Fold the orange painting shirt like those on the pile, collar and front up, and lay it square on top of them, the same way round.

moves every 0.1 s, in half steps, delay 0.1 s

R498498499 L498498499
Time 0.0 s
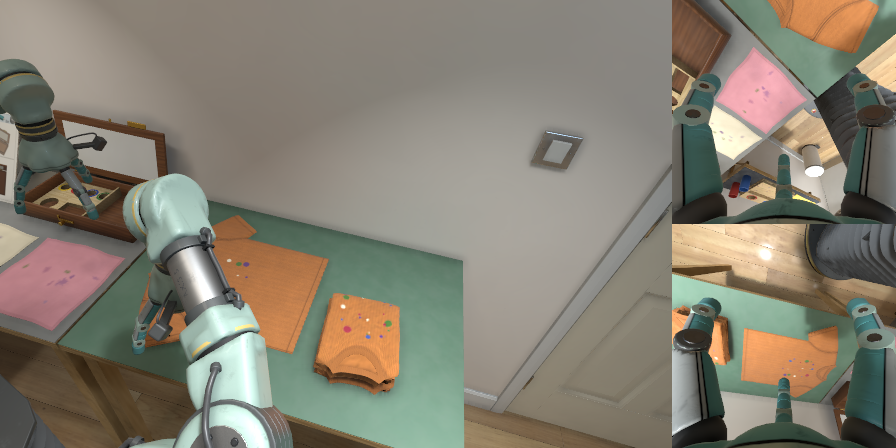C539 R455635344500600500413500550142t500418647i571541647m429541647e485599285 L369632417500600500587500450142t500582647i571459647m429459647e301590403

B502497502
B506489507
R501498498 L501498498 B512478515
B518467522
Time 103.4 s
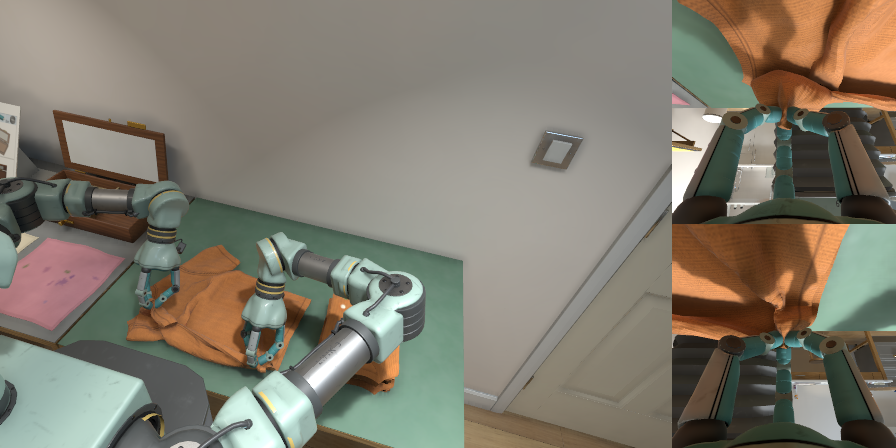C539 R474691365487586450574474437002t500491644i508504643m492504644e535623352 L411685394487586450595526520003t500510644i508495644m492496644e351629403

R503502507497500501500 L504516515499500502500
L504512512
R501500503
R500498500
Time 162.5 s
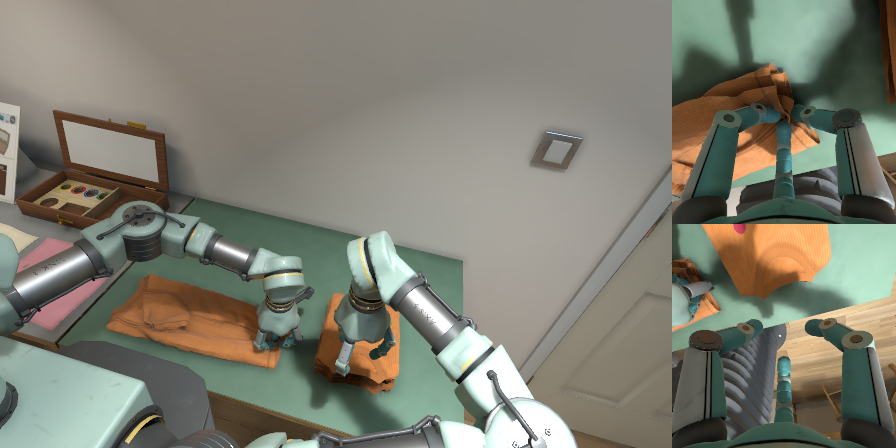C539 R523658352500600500550500414055t500464647i531518647m469518647e560609294 L482700383493600502597507475007t500515642i509495640m492495640e417626389

L497500498t500502502i504498503m496498504
Lt500503502i505497503m495497504
L497502498t500502502i505497503m496498503
Lt500503502i505497503m495498503
Li504498503m495497503
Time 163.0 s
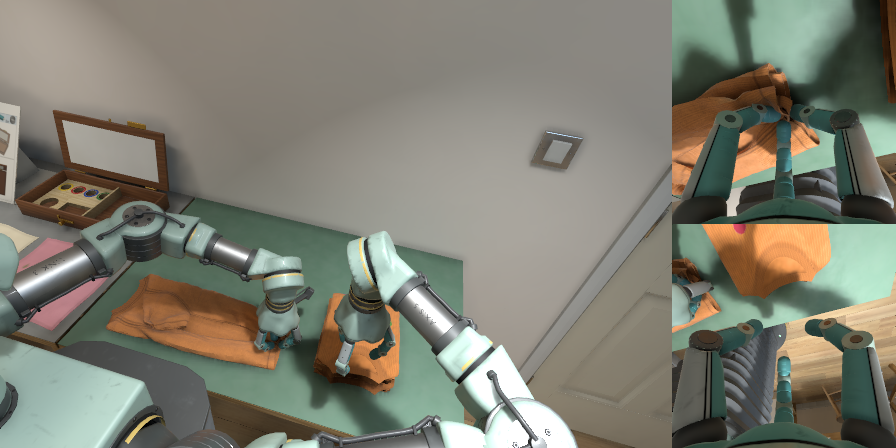C539 R523658352500600500550500414055t500464647i531518647m469518647e560609294 L482700382493600502597507475012t500516644i512493643m489494643e417626389

L497504498i504498503
Lt500503502
L496504499t500505502i506497503m494497503
Lt500507502i508496503m492496503
L496502499m491495503
Lt500507502i509495503m490495503
Lt500506502i509495503m490495503
Lt500500501i502500501m499500501
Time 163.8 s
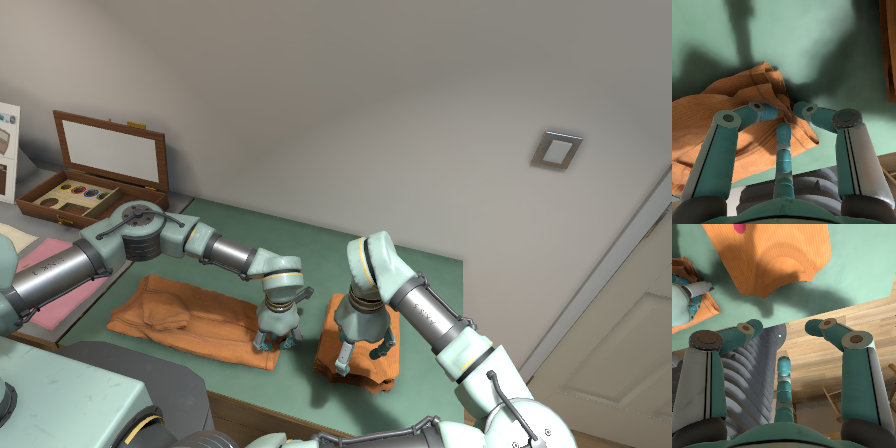C539 R523658352500600500550500414055t500464647i531518647m469518647e560609294 L482700383493600502597507475022t500522646i515491645m484490645e417626389

Lt500495499i496503499m505503499
Lt500491497i491506496m510506496
Li491506496m509506496
Lt500491496i489507495m511507495
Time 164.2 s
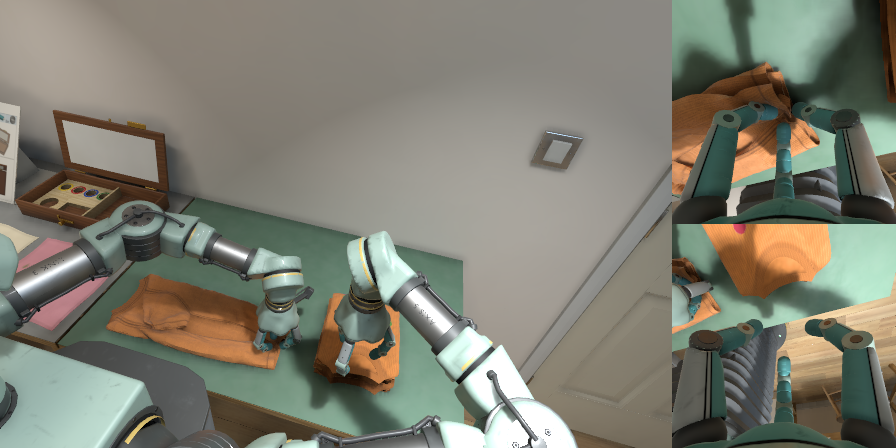C539 R523658352500600500550500414055t500464647i531518647m469518647e560609294 L482700383493600502597507475015t500518645i513492644m488492644e417626389

L496500499t500495498i493504497m507504497
Lt500497499i496502499m503502499
L496500499t500499501i499501501m500500501
L497502498t500501501i501499502m498499502
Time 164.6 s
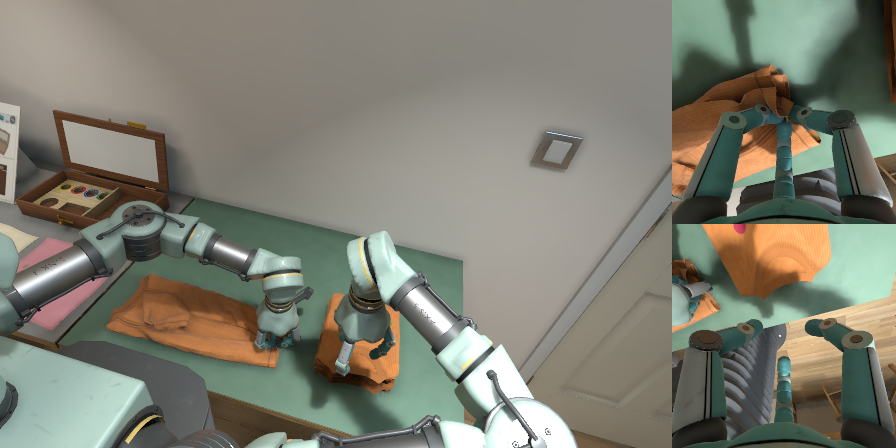C539 R523658352500600500550500414055t500464647i531518647m469518647e560609294 L482701383493600502597507475005t500514644i508496643m493496642e417626389

Lt500501501i502499502m497498502
Li503498502m497498502
Lt500502502i504498503m496497503
Lt500500501i502499502m498499502
L496504499
L494504498t500496499i497502499m503502499
Lt500492497i492505496m508505496
L493502500t500488494i487508492m513508492
Lt500487493i485509491m515508491
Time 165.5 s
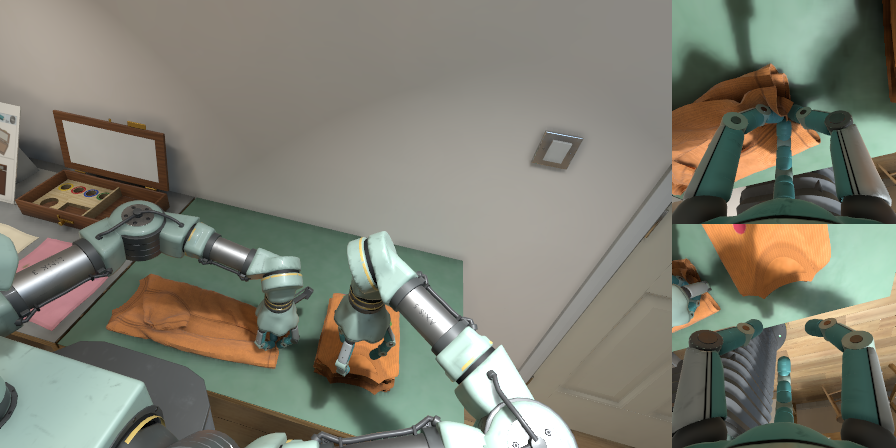C539 R523658352500600500550500414055t500464647i531518647m469518647e560609294 L482700383494600502597507475003t500512645i507496643m493496643e417626389

Lt500487493i485509490
L494504498m515508490
Li484509490
L493502500
hold
Lt500486493
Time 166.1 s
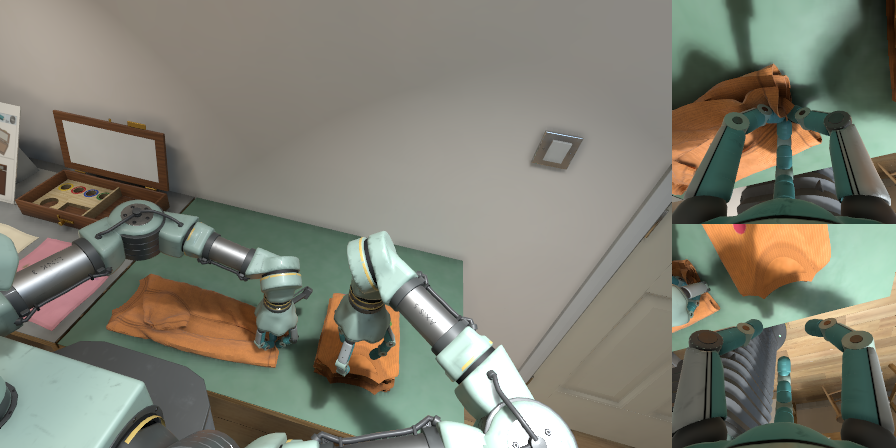C539 R523658352500600500550500414055t500464647i531518647m469518647e560609294 L481700383493600502597507475002t500512645i507497643m494497643e416626389

L496504499
Lm515508490
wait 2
L494496498
L493488500499500497500
L490478501499500494500
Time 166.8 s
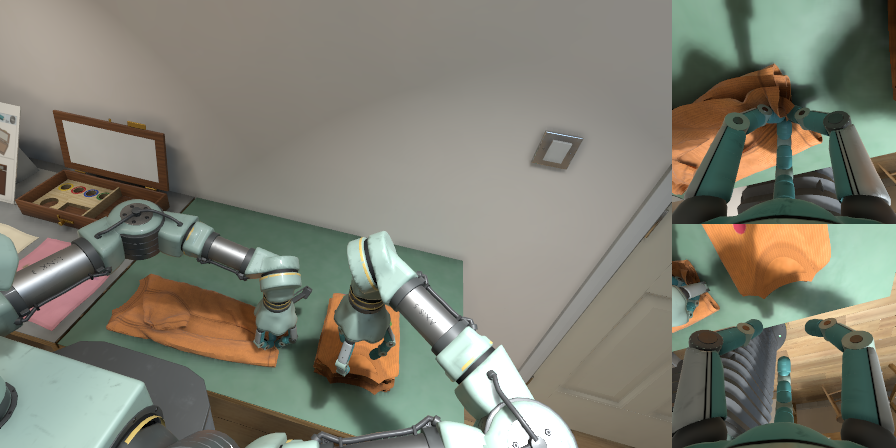C539 R523658352500600500550500414055t500464647i531518647m469518647e560609294 L481700383494600502597507475001t500512645i507496644m494497643e416626390

L487470501498500492500i484509489
L484464502497500491500m515509490
L483460503496500488500
L482456502496500488500
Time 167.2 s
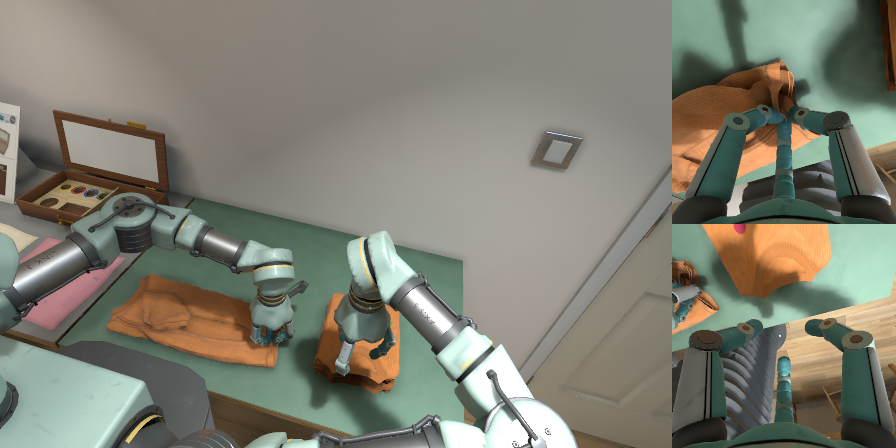C539 R523658352500600500550500414055t500464647i531518647m469518647e560609294 L479695383499600500597502475001t500512645i507496644m494497643e411623393

L481454504497500486500
L476452503496500485500t500486492m515509489
L472450505496500485500
L467448507495500482500
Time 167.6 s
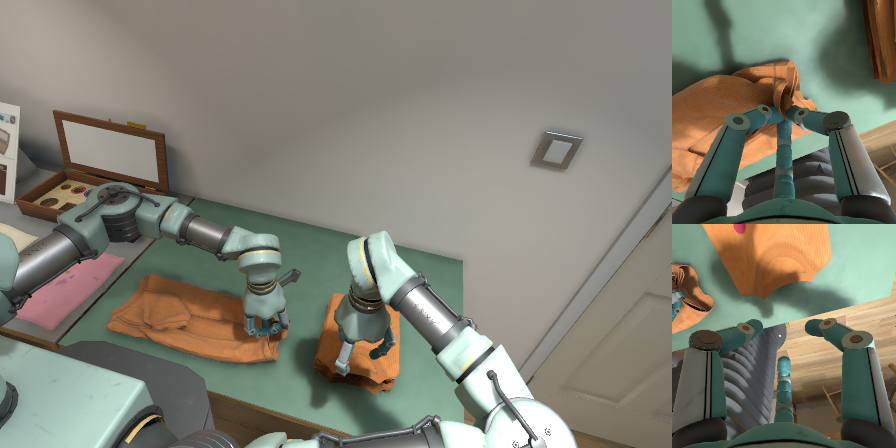C539 R523658352500600500550500414055t500464647i531518647m469518647e560609294 L477689384505600499597495475001t500512645i507496644m494497643e405621395

L464448507495500482500
L460446509495500479500
L459446511495500479500
L456448512495500479500
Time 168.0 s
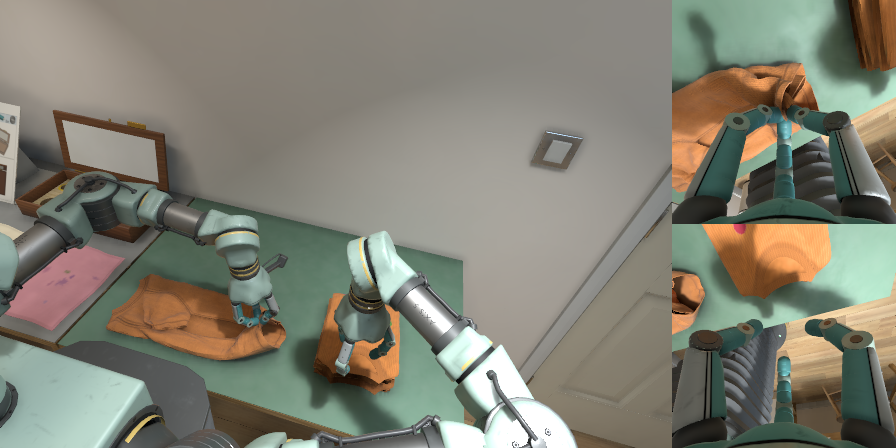C539 R523658352500600500550500414055t500464647i531518647m469518647e560609294 L472681385516599496596484475001t500512645i507496644m494497643e395619400

L454450510495500479500
L452452511493500478500
L452454511494500477500
L449458512494500477500
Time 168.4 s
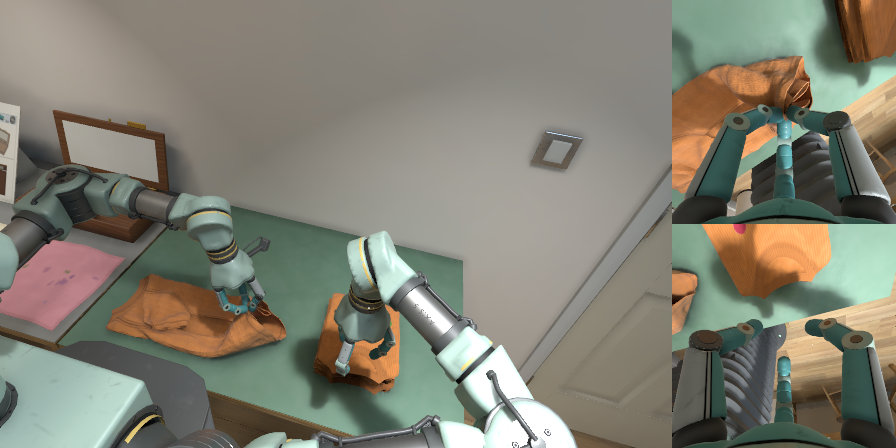C539 R523658352500600500550500414055t500464647i531518647m469518647e560609294 L465674387527596493593472476001t500512645i507496644m494497643e381618403

L449462512494500477500
L449464512495500479500
L449466512495500479500
L449470512495500479500
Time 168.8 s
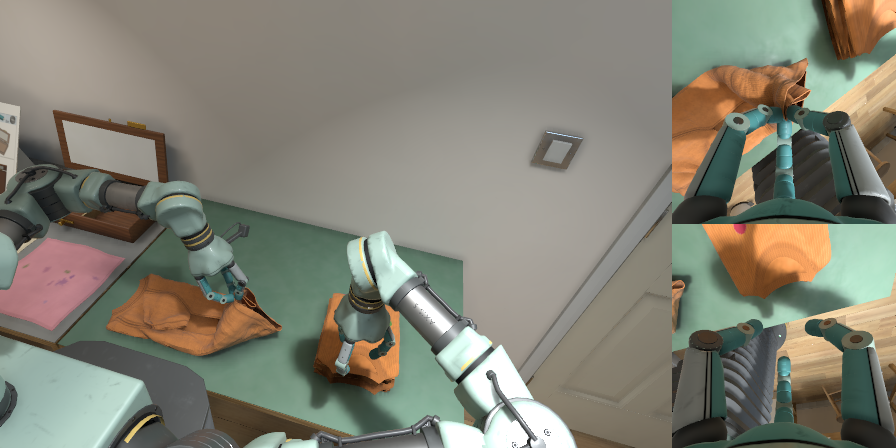C539 R523658352500600500550500414055t500464647i531518647m469518647e560610293 L457667390540591490588459477001t500512645i507496644m494497643e364621404

L449472512494500477500
L449474512495500479500
L450476510495500479500
L453478509496500481500
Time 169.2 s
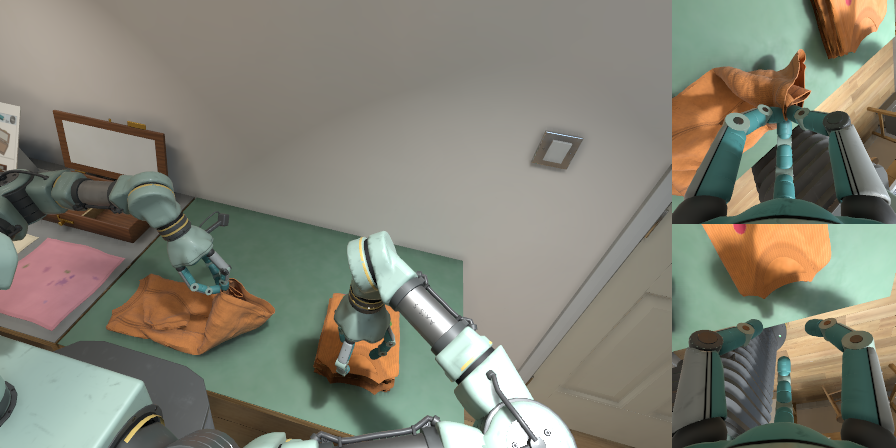C539 R523658352500600500550500414055t500464647i531518647m469518647e560610293 L450663391549586487583449478001t500512645i507496644m494497643e354624404

L456482509495500482500
L458484508497500483500
L463486509496500485500
L467488507496500488500
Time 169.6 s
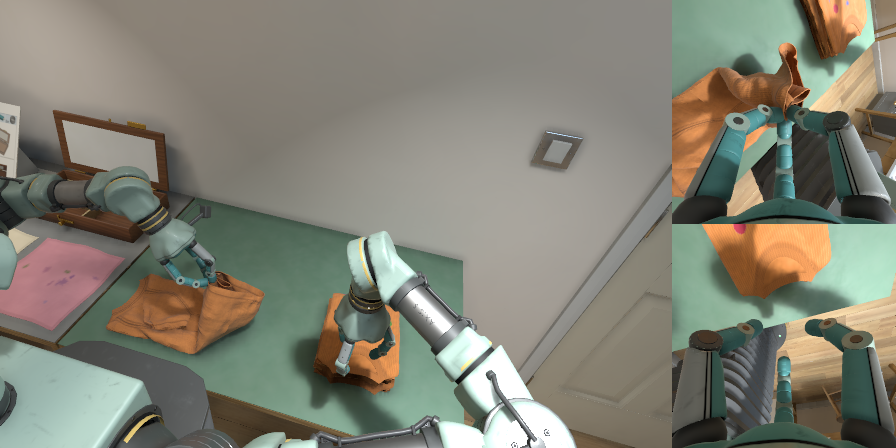C539 R523658352500600500550500414055t500464647i531518647m469518647e560610293 L443660393558580485577440480001t500512645i507496644m494497643e340629401

L472490505498500489500
L479494503
hold
hold
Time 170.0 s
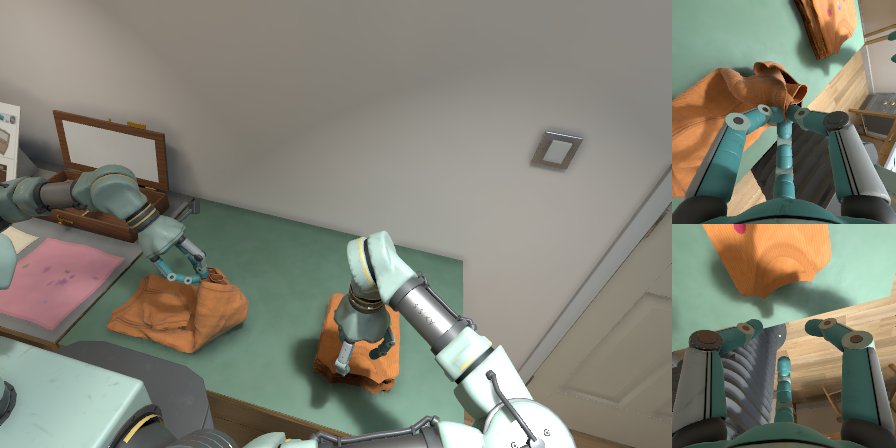C539 R523658352500600500550500414055t500464647i531518647m469518647e560610293 L440659394562577484575436481001t500512645i507496644m494497643e335631399

L498496499498500499500
hold
hold
hold
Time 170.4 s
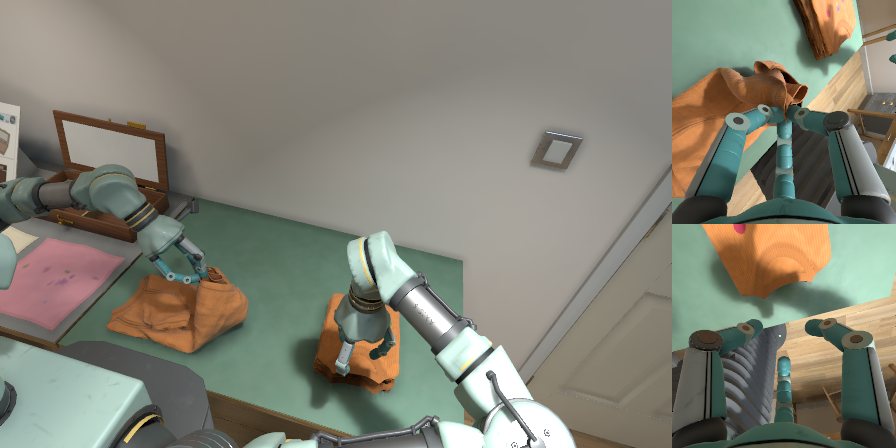C539 R523658352500600500550500414055t500464647i531518647m469518647e560610293 L440659394562577484574436481001t500512645i507496644m494497643e335631399

hold
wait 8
L491498499499500497500
L484500502499500494500
L476500503498500492500
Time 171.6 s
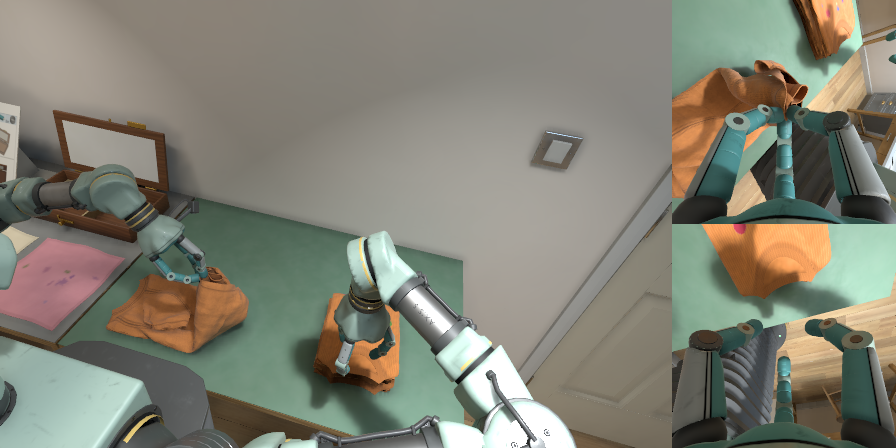C539 R523658352500600500550500414055t500464647i531518647m469518647e560610293 L439659394562576484574435481001t500512645i507496644m494497643e334631399

L471500504499500490500
L465502505498500489500
L462504506496500488500
L460506509497500486500
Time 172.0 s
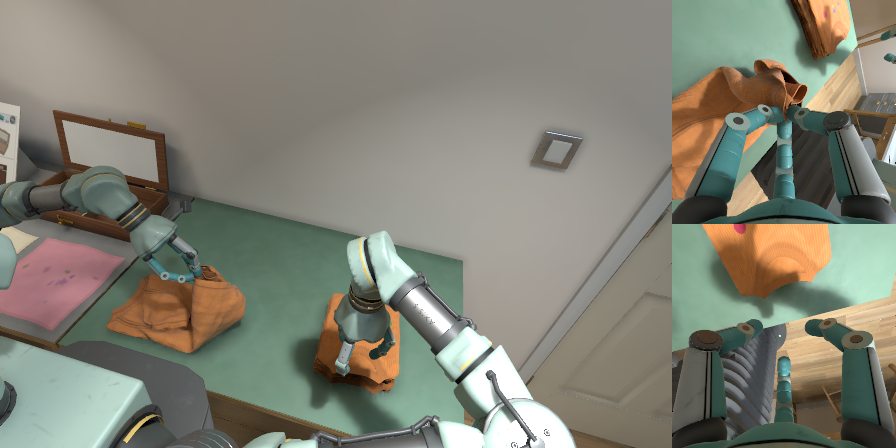C539 R523658352500600500550500414055t500464647i531518647m469518647e560610293 L435660395566573483571431482001t500512645i507496644m494497643e327635396

L457508510496500485500
L454510510496500485500
L453512509496500485500
L453514509497500483500
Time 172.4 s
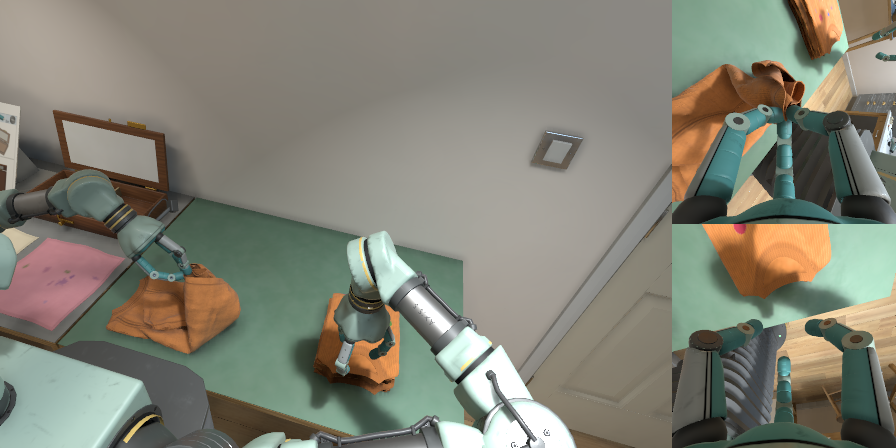C539 R523658352500600500550500414055t500464647i531518647m469518647e560610293 L430661397571568481566426483001t500512645i507496644m494497643e321638392

L453516509497500483500
L453520509497500483500
L453526509497500483500
L453530509495500482500
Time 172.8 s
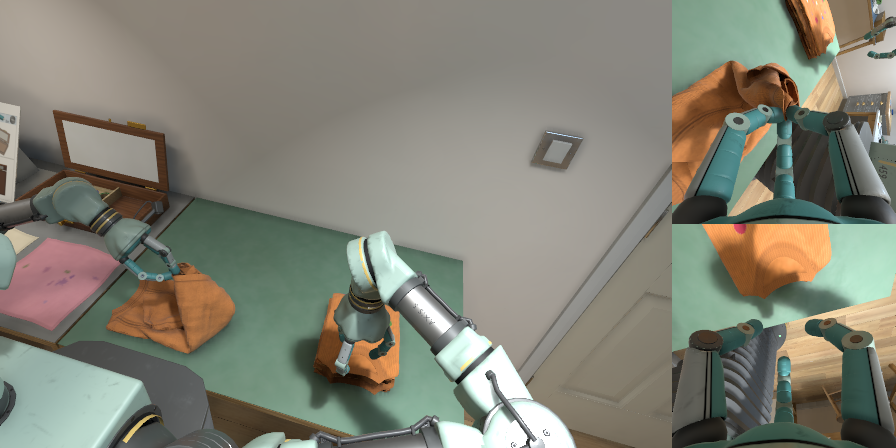C539 R523658352500600500550500414055t500464647i531518647m469518647e560610293 L422664399578560480558420485001t500512645i507496644m494497643e311644385

L453534509495500482500
L454536510497500483500
L456538509496500485500
L457538510497500486500
